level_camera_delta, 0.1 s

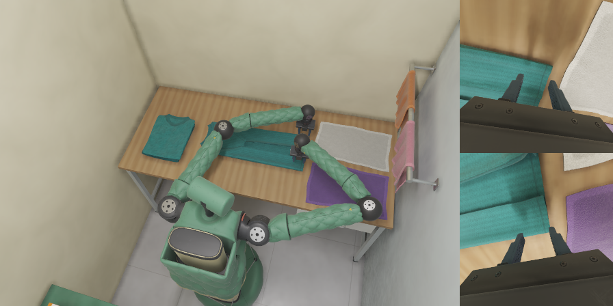R 247 1801 1067, -1 100 0, 96 1 -27, 50. L 302 1801 1270, 0 100 0, 96 0 -27, 51. Base. Camera 2698, -8 84 54, 100 10 0

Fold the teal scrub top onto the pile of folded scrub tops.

R499501501500501499500 L502500497500501500500 B500500500
